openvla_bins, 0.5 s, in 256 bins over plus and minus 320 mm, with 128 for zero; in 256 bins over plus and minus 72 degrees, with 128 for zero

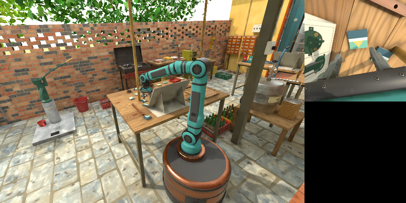R -52 -33 1440, 6 89 45, -89 -16 43, 68. Base. Camera 697, -5 -89 -45

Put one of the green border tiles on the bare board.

125 132 128 128 129 128 158 128 128 128
